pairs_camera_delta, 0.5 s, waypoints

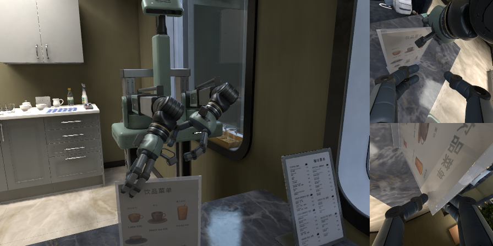R -139 161 621, -41 82 -40, 45 -20 -87, 13, tips 0 -15 145, 12 15 147, -12 15 147. L -15 79 765, -63 71 -30, -76 -52 39, 48, tips 0 33 145, 12 -32 146, -12 -32 146. Camera 557, -1 -98 -20

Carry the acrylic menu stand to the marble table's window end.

R: position x=+0 y=+0 z=+0 grip=-9 thumb thumb_x=+0 thumb_y=+1 thumb_z=+0 index index_x=+0 index_y=-7 index_z=+0 middle middle_x=+0 middle_y=-9 middle_z=+0 | L: position x=+0 y=+0 z=+0 grip=+1 thumb thumb_x=+0 thumb_y=+0 thumb_z=+0 index index_x=+0 index_y=+0 index_z=+0 middle middle_x=+0 middle_y=+0 middle_z=+0
